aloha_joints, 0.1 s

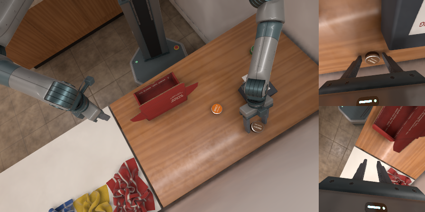R joints 82 51 -89 102 -97 85 -75, 604 -312 222, 0 0 -100, 81 59 0, 38. L joints 66 30 -96 55 55 -43 56, 836 335 16, 49 10 -87, -19 98 0, 80. Torso joints 839. Base. Camera 869 -17 922, -30 -7 -95, 29 94 -16
[1.160, 0.518, -1.680, 0.959, 0.959, -0.747, 0.980, 0.62, 1.427, 0.891, -1.555, 1.778, -1.687, 1.490, -1.307, 0.30, 0.839, 0.000, 0.000, 0.000]

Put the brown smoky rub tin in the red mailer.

[1.159, 0.515, -1.680, 0.951, 0.962, -0.745, 0.975, 0.58, 1.427, 0.890, -1.555, 1.776, -1.686, 1.490, -1.308, 0.30, 0.838, 0.000, 0.000, 0.000]
